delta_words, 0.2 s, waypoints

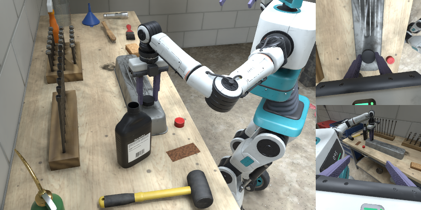R 364 399 1293, -51 48 -72, -75 17 65, 128. L -13 619 847, 0 100 0, 91 0 41, 48. Camera 1623, 2 61 79, 100 -4 0

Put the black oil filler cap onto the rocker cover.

R right 0 L right 1 down 3 near 2 tipaway 0 close 10
